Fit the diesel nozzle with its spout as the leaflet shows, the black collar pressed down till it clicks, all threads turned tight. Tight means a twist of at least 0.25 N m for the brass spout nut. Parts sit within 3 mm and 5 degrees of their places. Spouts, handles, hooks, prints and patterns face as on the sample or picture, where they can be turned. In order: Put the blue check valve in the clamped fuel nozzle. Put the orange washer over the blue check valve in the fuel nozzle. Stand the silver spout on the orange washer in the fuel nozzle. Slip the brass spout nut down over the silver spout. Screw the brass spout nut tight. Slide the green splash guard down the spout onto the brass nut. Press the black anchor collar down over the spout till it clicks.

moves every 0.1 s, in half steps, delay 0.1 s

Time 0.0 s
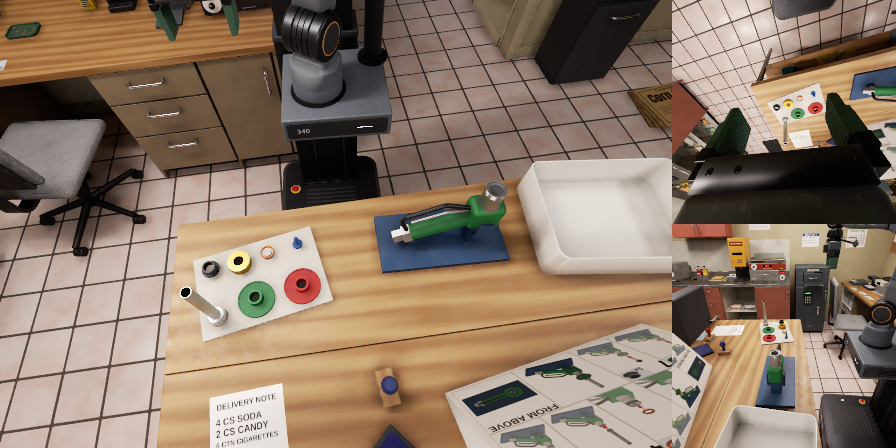C561 R437591390500600500600500504094e482554461

hold
B503500505
B511500518
B521501536
B531501552
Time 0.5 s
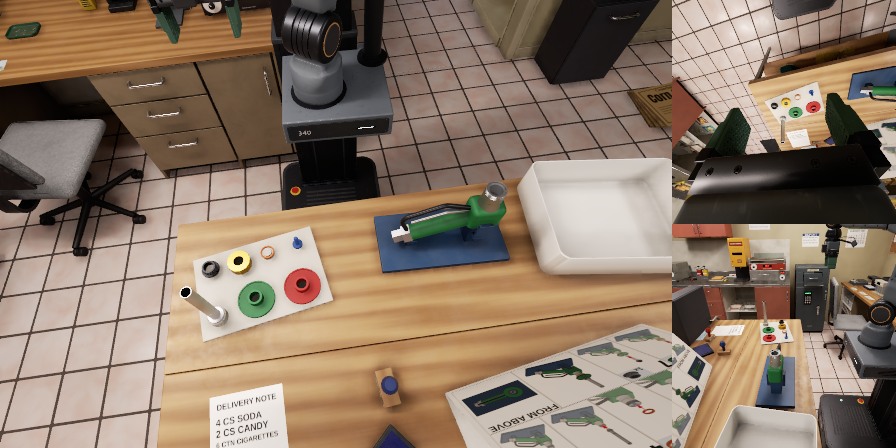C561 R440591386500600500600500507094e483554459

R503500497 B537502562
B540502566
B539503567
B536502559
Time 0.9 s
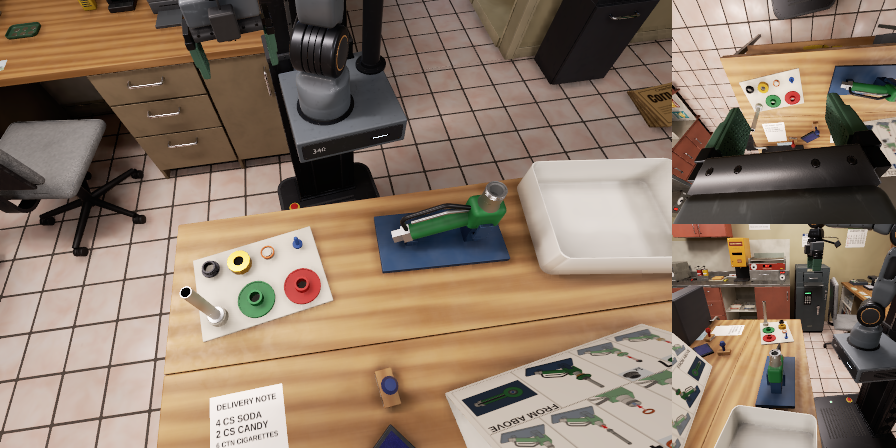C561 R458591364500600500597500525094e486554446

B529502547
B520501531
B510500515
R497500503
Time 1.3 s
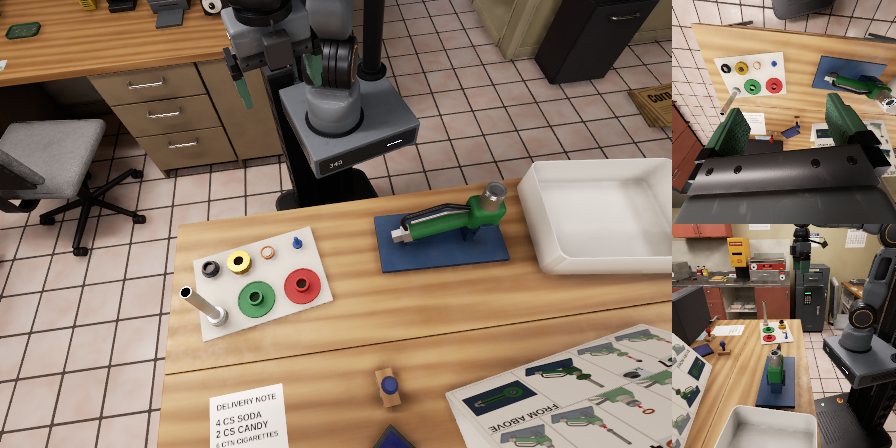C561 R473591351500600500593500538094e491554435

hold
hold
hold
hold
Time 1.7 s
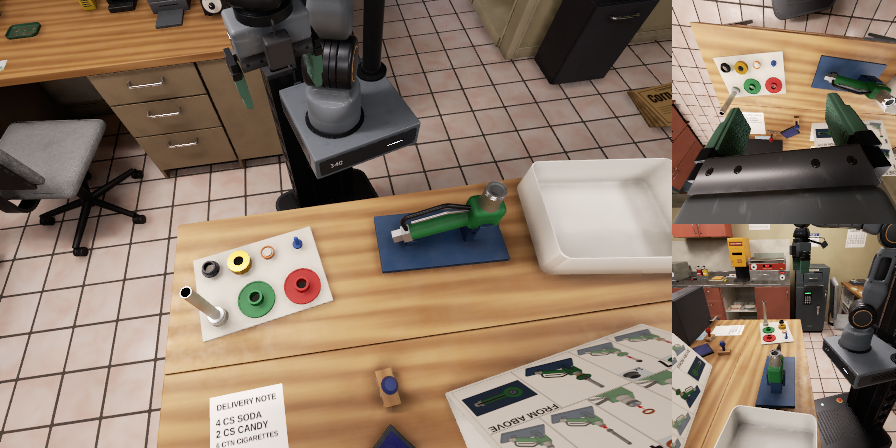C561 R473591352500600500593500538094e491554434

R500506500e500506500
R500520500e500520500
R500534500e500534500
R500546500e500542500
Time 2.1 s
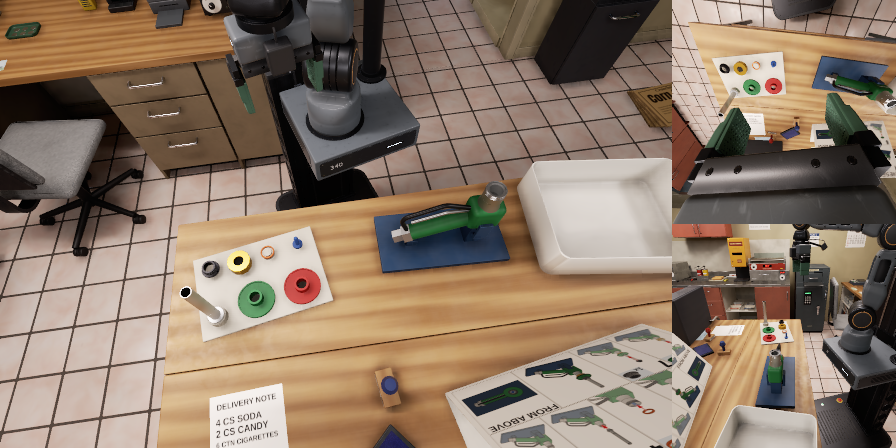C561 R473594352500600500593500538094e491556434

R500552500e500544503
R500550500e502542501
R500544500e500542500
R500540500e500542500
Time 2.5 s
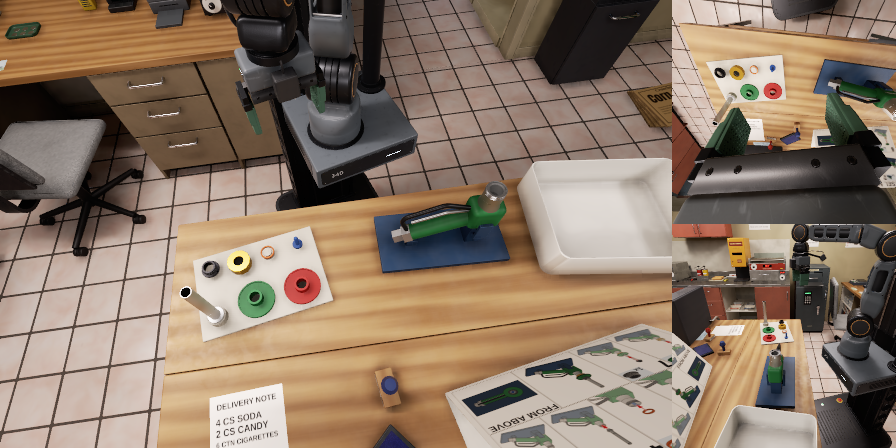C561 R473605352500600500593500538094e491565434

R500540500e500542500
R500540500e500542500
R500538500e500542500
R500530500e500542497
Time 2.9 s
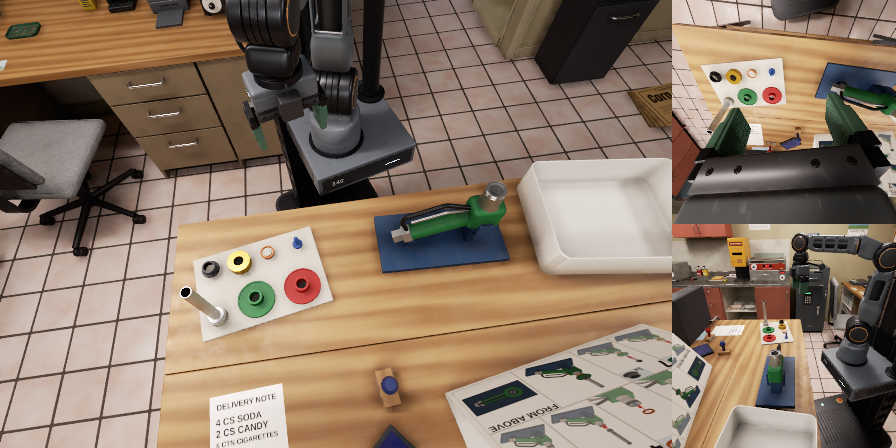C561 R473613352500600500593500538094e491574434

R500518500e500530497
hold
hold
hold
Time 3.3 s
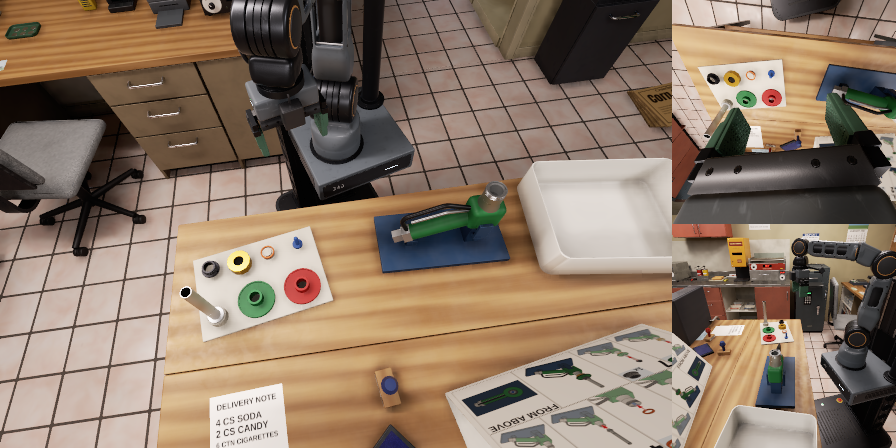C561 R473616352500600500593500538094e491581434

hold
R498502499
R498512496
R498528490500502500500
R493550481500508500500
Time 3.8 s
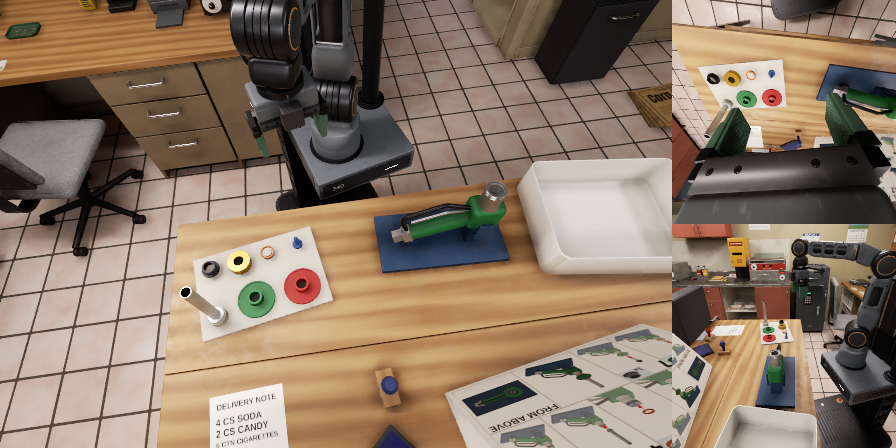C561 R473618351500600500593500538094e491580434

R489572473500514500460
R486584467500522500460
R484586466500530500460
R485586464500534500500
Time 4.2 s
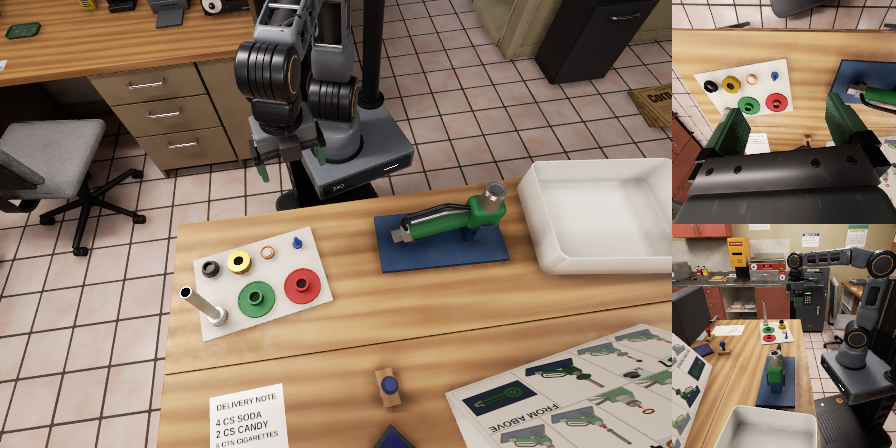C561 R471632346500600500596500528094e490580429

R485586464500534500500
R487584466499534502500
R486584467497534500500
R489578473498532499500
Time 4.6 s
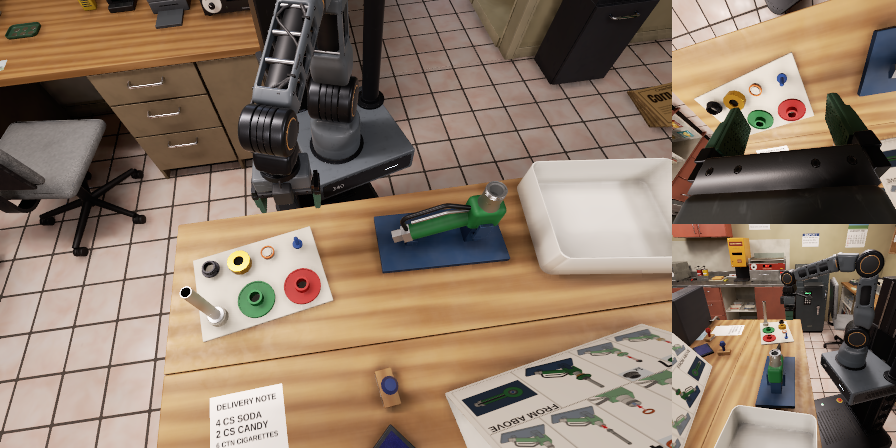C561 R468650339500600501600500503094e488580419

R493570481500528500460
R496560489500524500460
R497546495500518500460
R497530497499512502465
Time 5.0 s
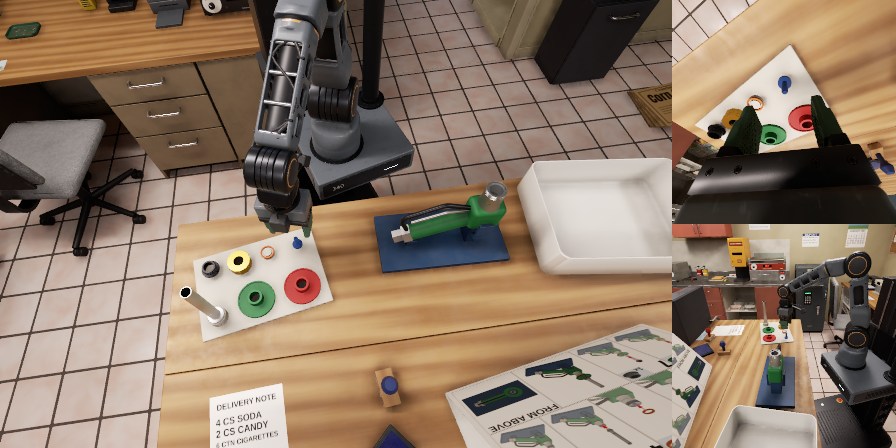C561 R466666334500600500598500481058e485581410

R500518500499506502500
R501508498500502500500
hold
R500500500
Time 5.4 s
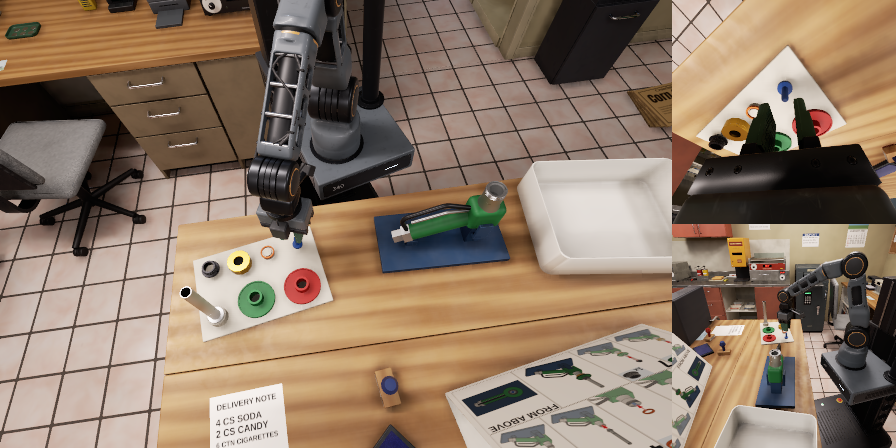C561 R466671334500600500597500475023e485582407

hold
hold
hold
R502512501
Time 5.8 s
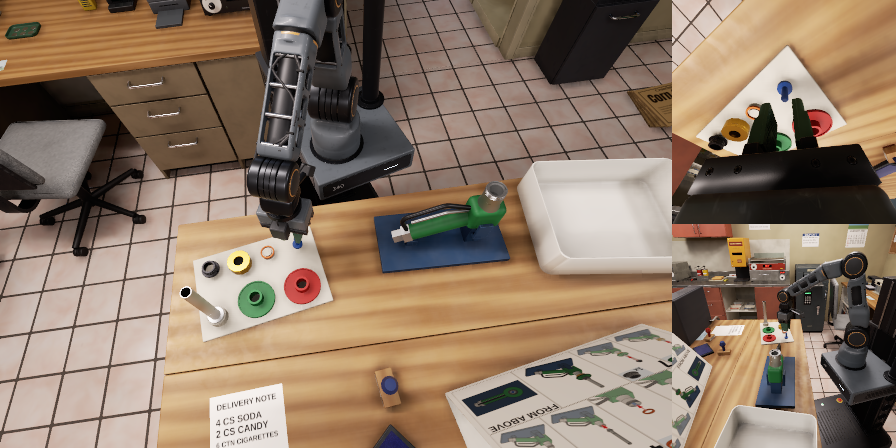C561 R466671334500600500597500475023e485582407

R505524504
R505530504
R502528504
R499522502
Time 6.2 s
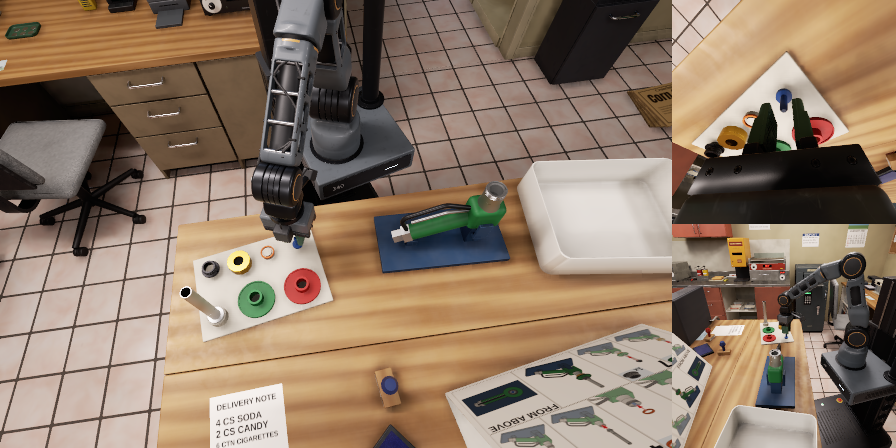C561 R466676335500600500597500475023e484582406

R500514500
hold
hold
R500500500498502499484
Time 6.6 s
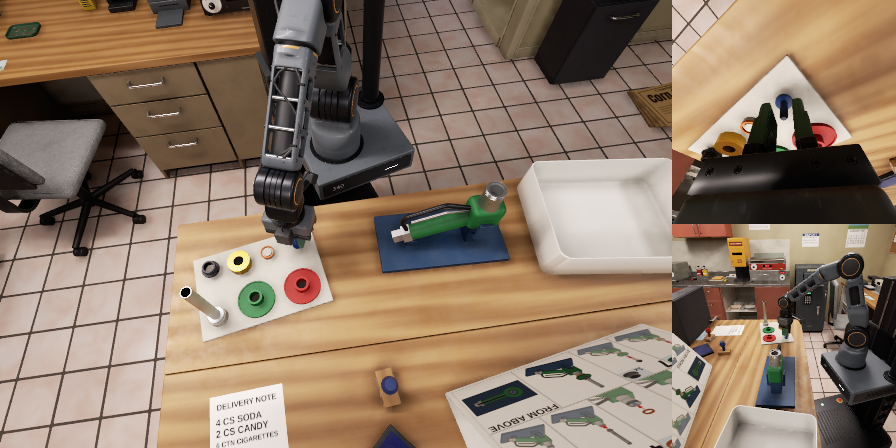C561 R466678335500600500597500475023e484583405

hold
R500500500500500500500
hold
hold
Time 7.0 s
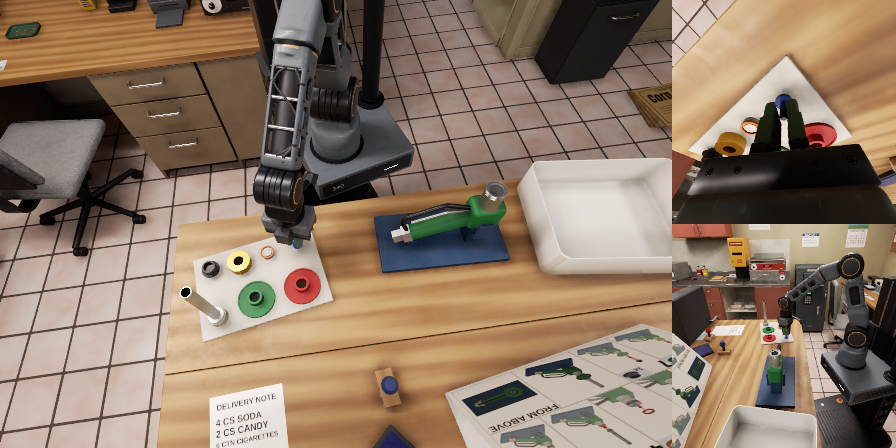C561 R466678335500600500597500475010e484582405

hold
hold
R500500500500500500497
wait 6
R500486500
R504468501
R519448503500502500500
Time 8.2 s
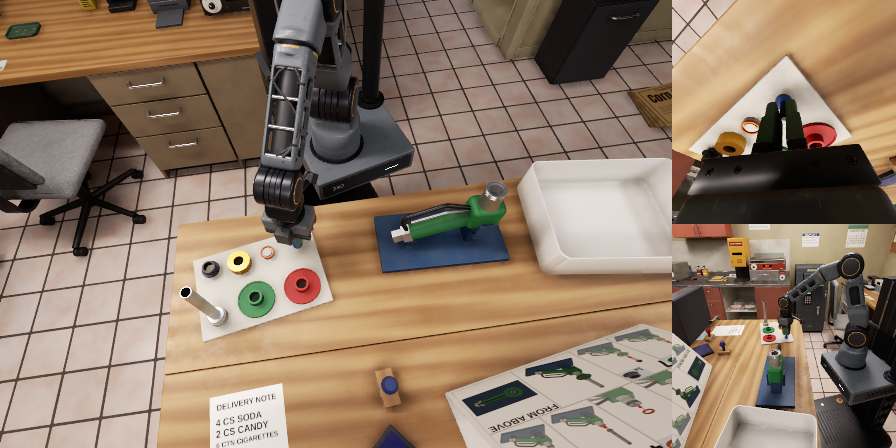C561 R466677335500600500597500475009e484582405

R537434502500504500500
R564434501500506500500
R586442503500508500500
R596446504500510500500
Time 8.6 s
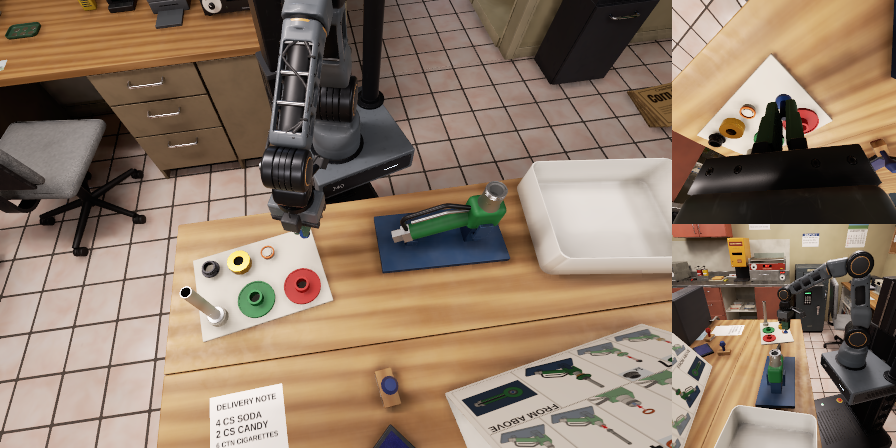C561 R474664335500600500596500472009e487581413

R596448504500510500500
R596448504501510498500
R596448504501510498500
R598448504501510498500
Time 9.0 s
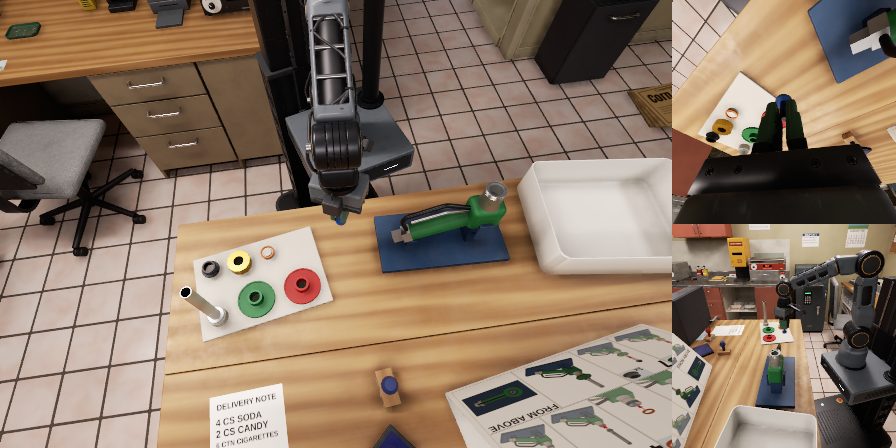C561 R495653336499600500594500465009e489580418

R598448504501510498500
R597450502501510498500
R597448502498510499500
R597448502498512499500
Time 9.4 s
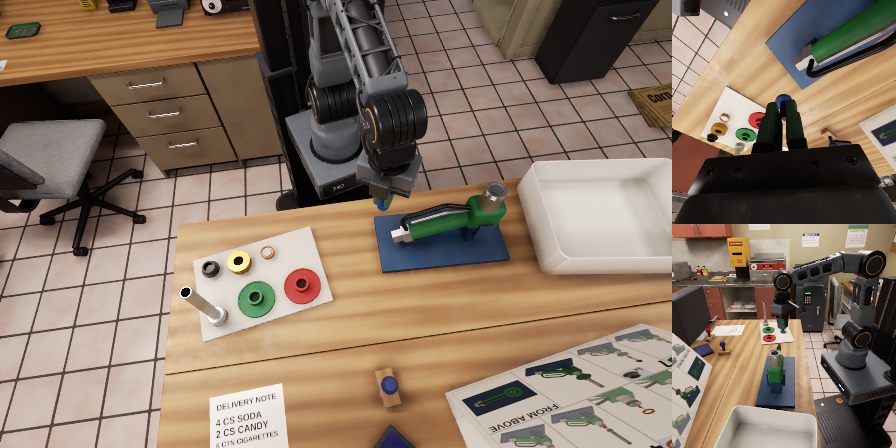C561 R516641337500600500591500458009e491580418

R597450502501510498500
R600456502501510498500
R597466502501510498500
R588476503500510500500
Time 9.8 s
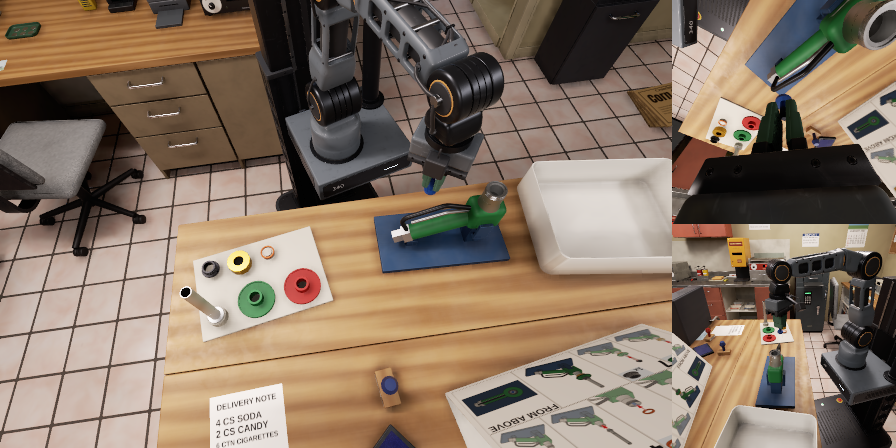C561 R537631337500600500587500451009e496581412

R581486502500508500500
R571494502501506498500
R561500501501506498500
R550502500
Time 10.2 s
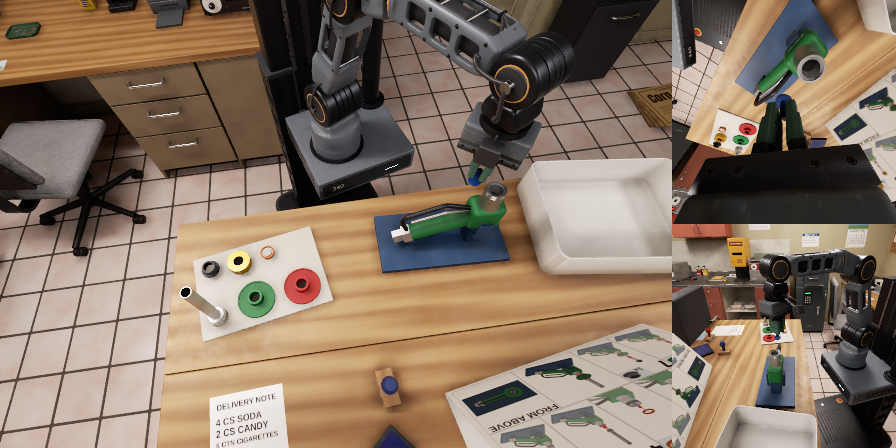C561 R555627338499600500584501446009e503584406

R538504501498504499500
R526504500
R516502500
hold
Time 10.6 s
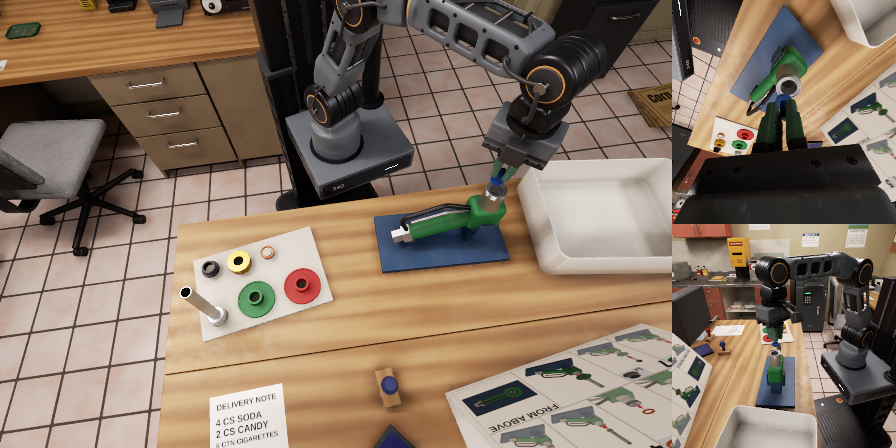C561 R564628338500600500582500443009e508585403

R500500500
hold
hold
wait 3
R503510500
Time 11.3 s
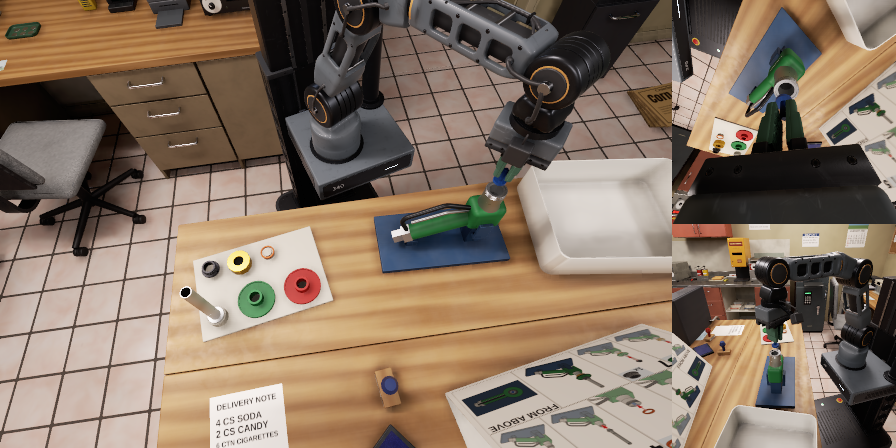C561 R565628338500600500582500443009e508586402

R505520497
R505524497
R503524497
R500524500
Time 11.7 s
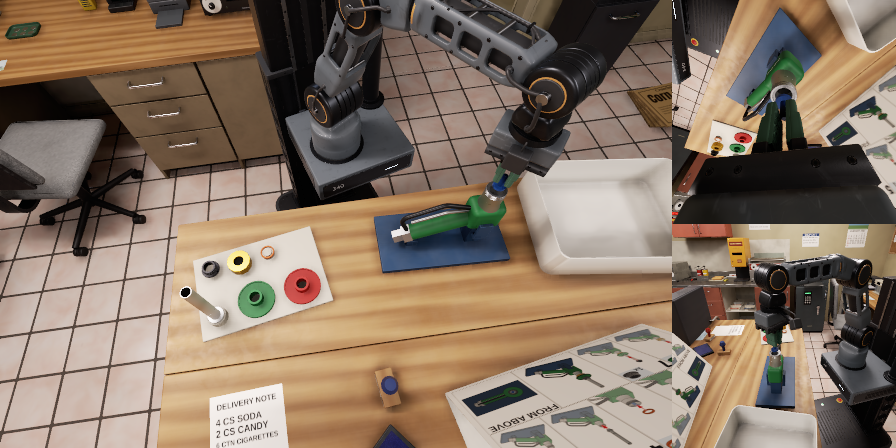C561 R565632338500600500582500443009e509586402

R500524500
R500524500
R500522500
R500518500
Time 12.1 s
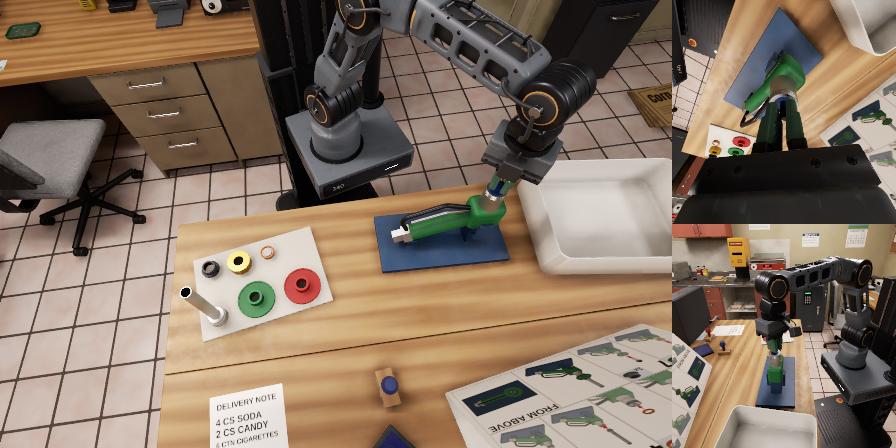C561 R565637338500600500582500443009e509586402

R500512500
hold
hold
hold
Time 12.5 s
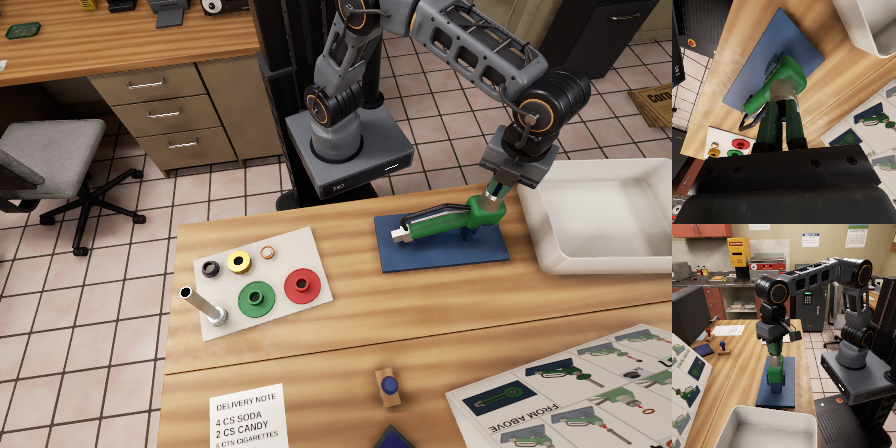C561 R565639338500600500582500443009e509586402

R498500499500500500515
hold
R500500500
hold
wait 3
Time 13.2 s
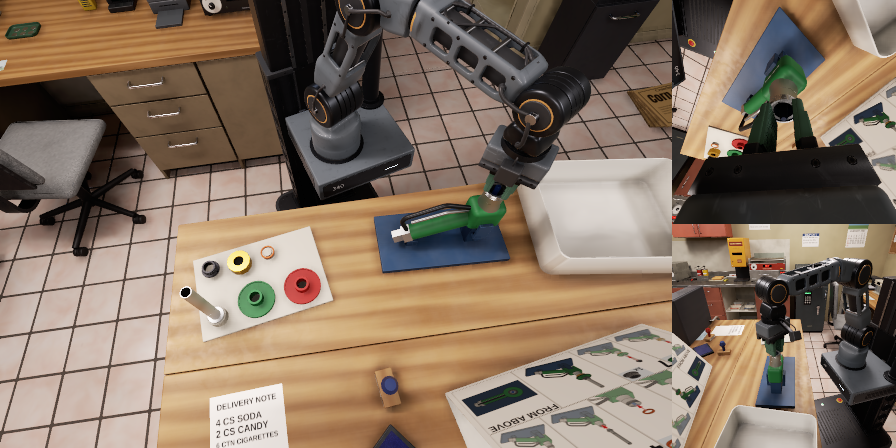C561 R565640338500600500582500443024e509586402

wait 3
R500486500
R496470499
R483460499
R463460498500500500518
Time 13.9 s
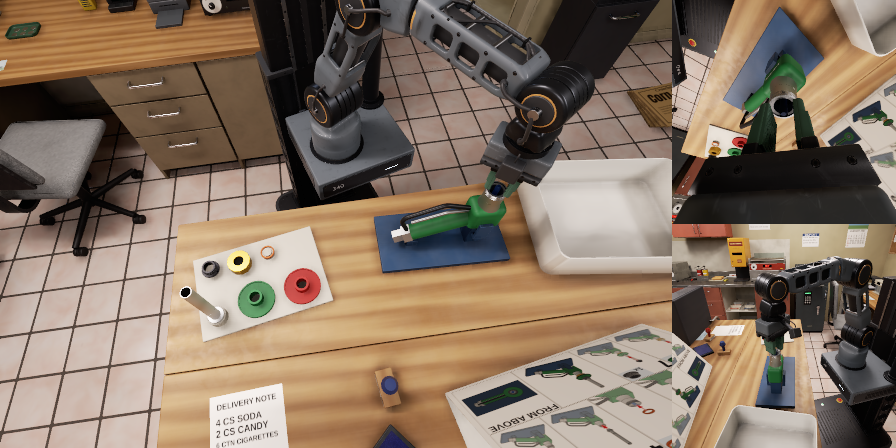C561 R565636338500600500582500443024e509586402

R436484496500502500500
R411510494
R399526494
R397530493
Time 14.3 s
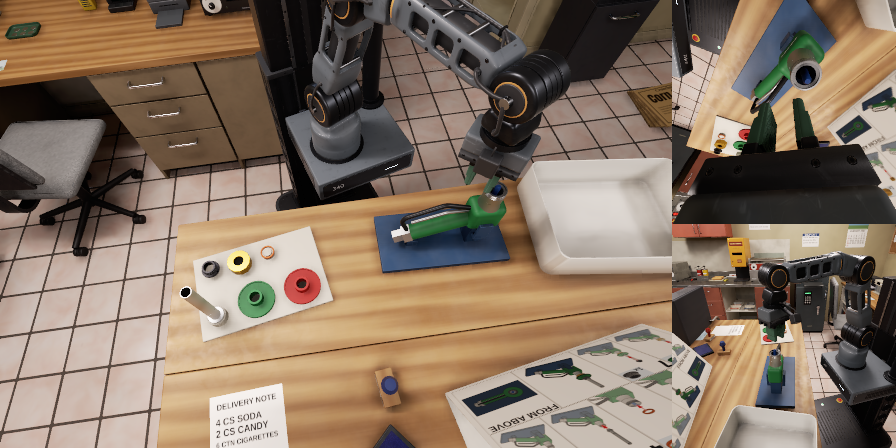C561 R552633337500600500582500443025e502583406

R397532493
R397532493502502501500
R397530493
R397530493499502502500
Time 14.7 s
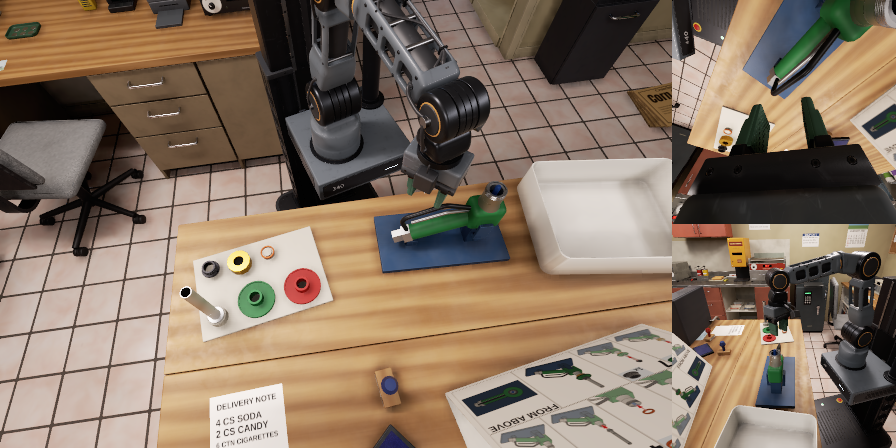C561 R530640335501600500582500442042e494581413

R397532493
R397532493
R396532491502502501500
R396532491
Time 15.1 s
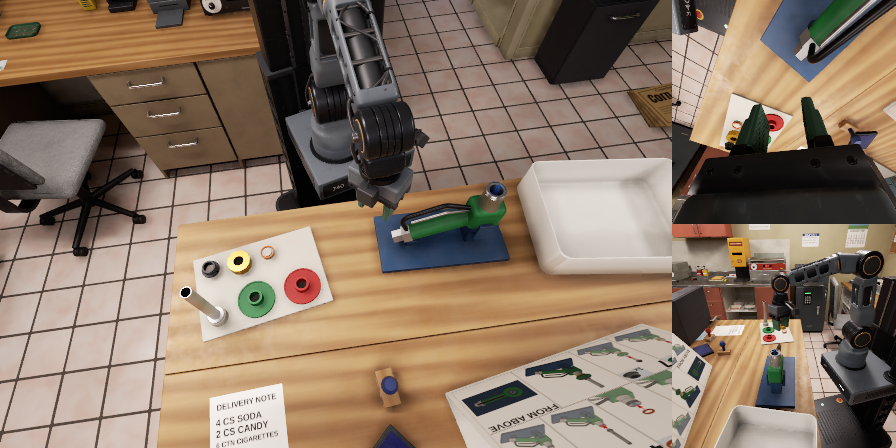C561 R507646334500600500581499441042e491580416

R398532491
R397534493499502502500
R398538491
R401544491
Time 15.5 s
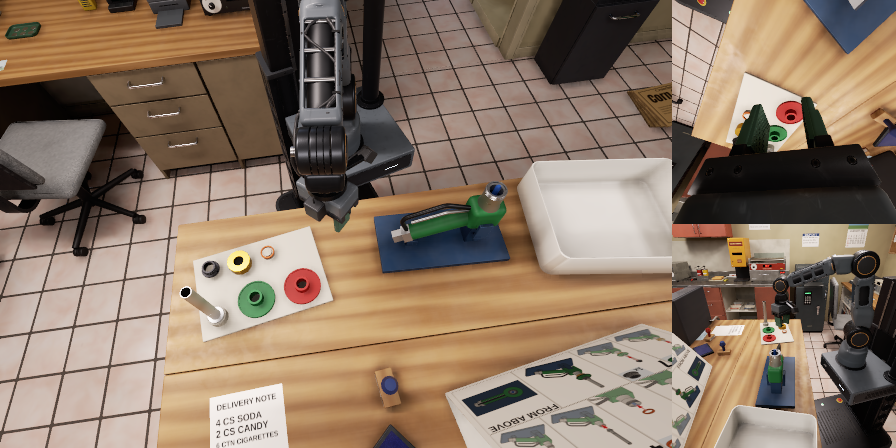C561 R485653332501600500580500440042e488580414

R405550492
R410554493
R418556492499502502500
R431554492
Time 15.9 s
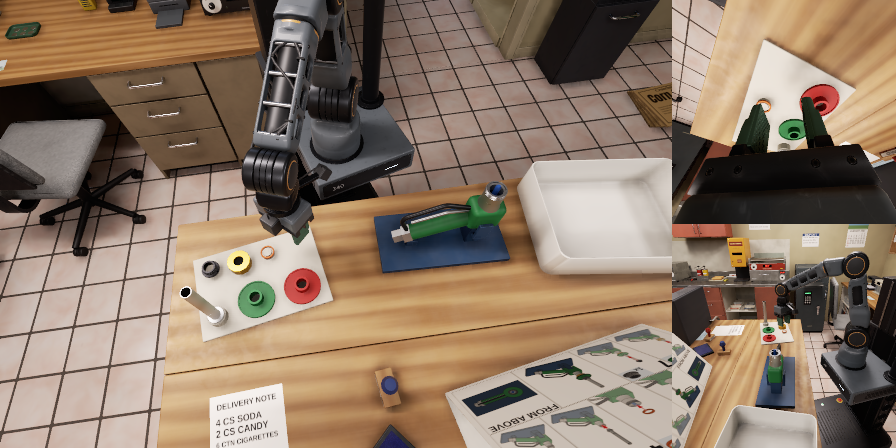C561 R464664331501600500580500440042e484582407

R445544494
R458536494
R473524495
R486516498
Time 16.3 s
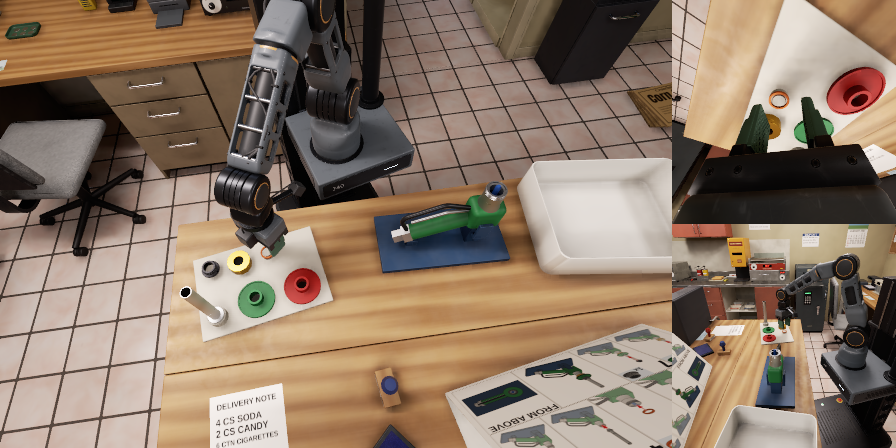C561 R452674330500600500580499439042e480584401

R493506499
R497502500
hold
hold
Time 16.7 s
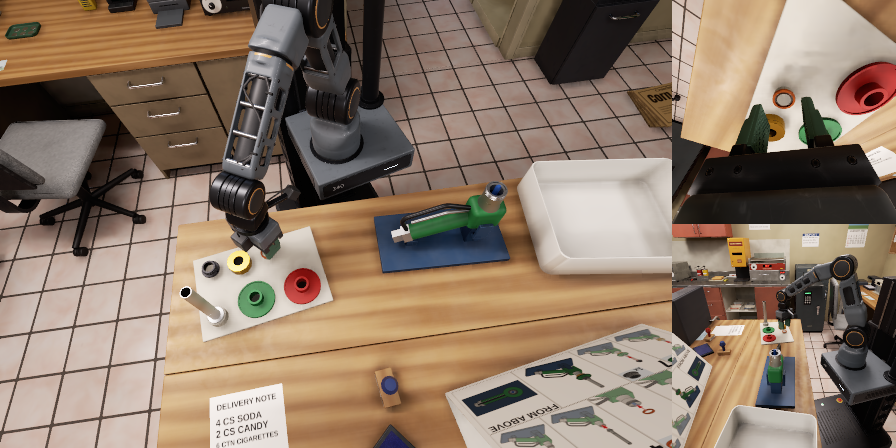C561 R450676330500600500580500439042e478585399

hold
R500510500
R498522499
R498528499502502501500
R498528499
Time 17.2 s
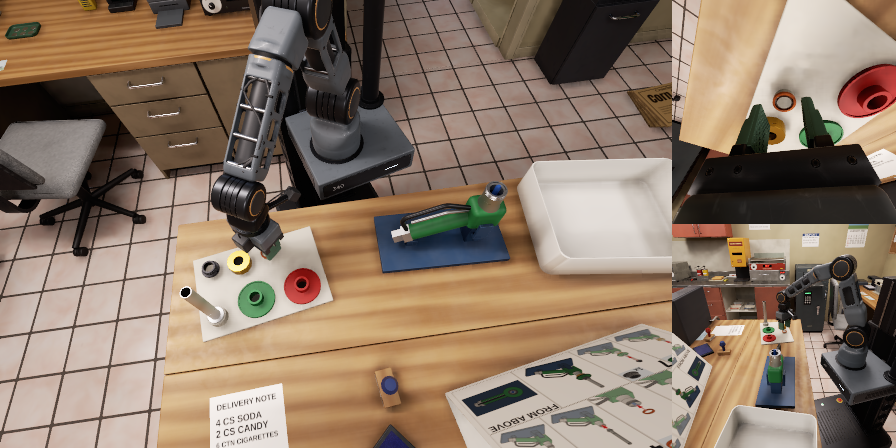C561 R449678330500600500580500439042e478585398

R501522498500500500500
R500514500
R500506500
R500502500
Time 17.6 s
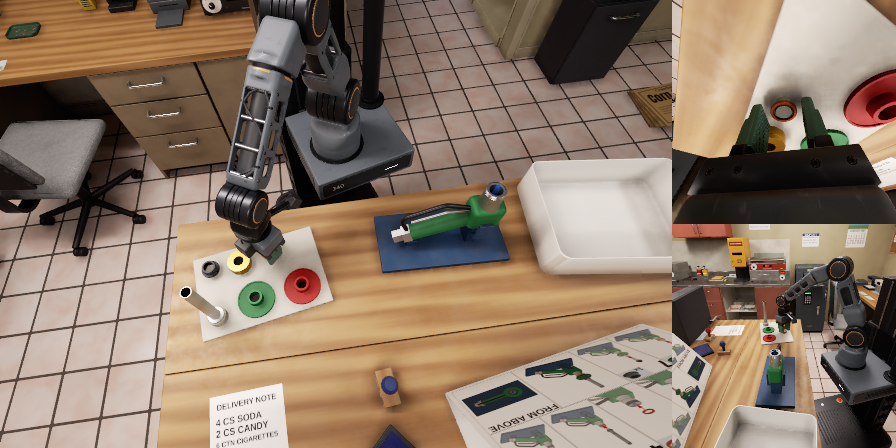C561 R449683329500600500579500439042e477586396

hold
R500500500500500500484
hold
hold
hold
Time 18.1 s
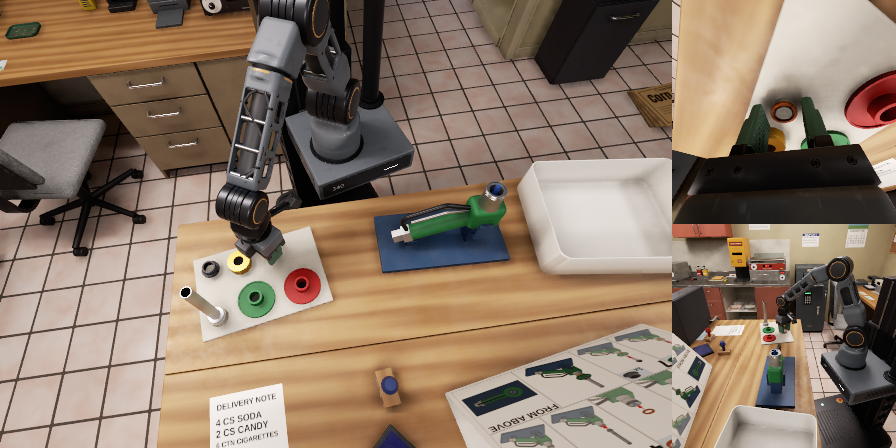C561 R449683329500600500579500439038e477586396

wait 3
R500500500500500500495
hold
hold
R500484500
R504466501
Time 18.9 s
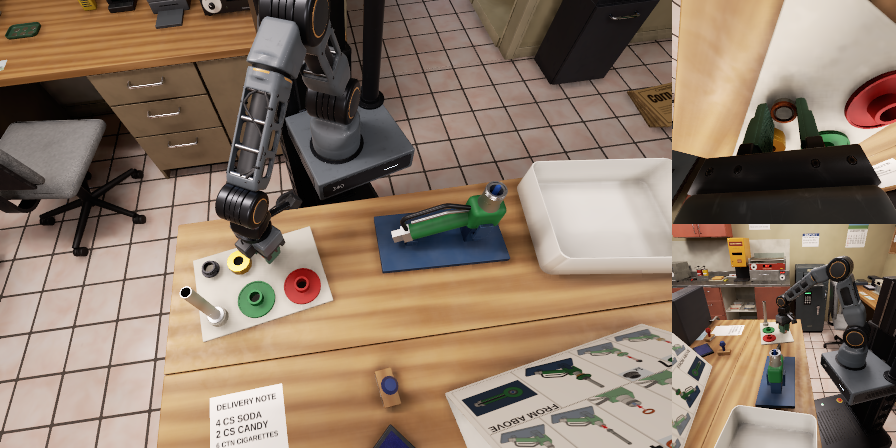C561 R449683329500600500579500439030e477586396

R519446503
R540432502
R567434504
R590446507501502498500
